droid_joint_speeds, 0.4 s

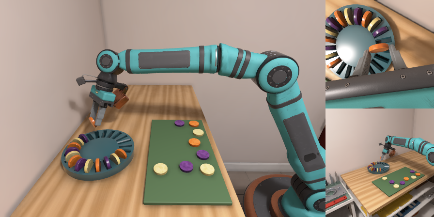R joints 11 27 67 19 70 127, 980 -101 100, 33 26 -91, 62 -79 0, 42. Base. Camera 757 515 455, -5 -89 -45, -100 5 1

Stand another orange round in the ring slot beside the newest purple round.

[0.02, 0.01, 0.05, 0.17, -0.14, -0.11, 0.64, 0.000, 0.000, 0.000]
